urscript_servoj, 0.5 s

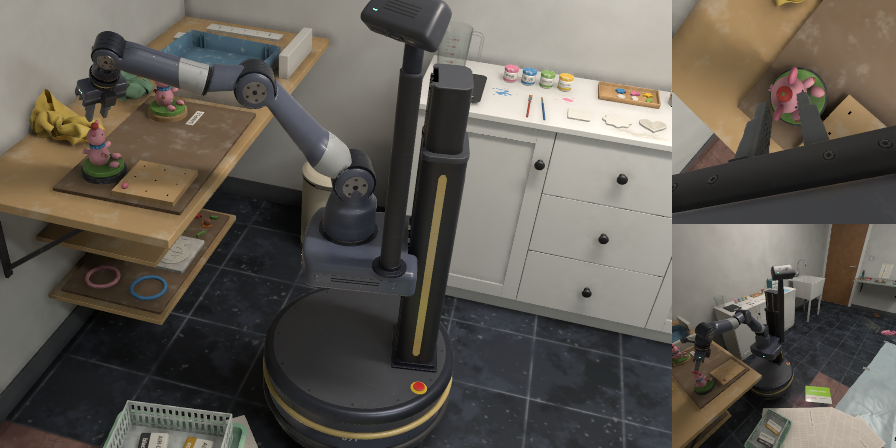R joints -13 49 22 -21 92 51, 706 66 192, 35 -28 -89, -67 -75 -3, 29. Torso joints 292. Base. Camera -21 1722 1095, 6 -82 -57, -99 -10 5
servoj([-0.2229, 0.8507, 0.3841, -0.3616, 1.5994, 0.8917])
rq_move(188)
set_torso([0.292])
set_base([0.000, 0.000, 0.0000])

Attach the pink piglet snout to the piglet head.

servoj([-0.1784, 0.8961, 0.2665, -0.1455, 1.7925, 1.1410])
set_base([0.000, 0.000, 0.0001])
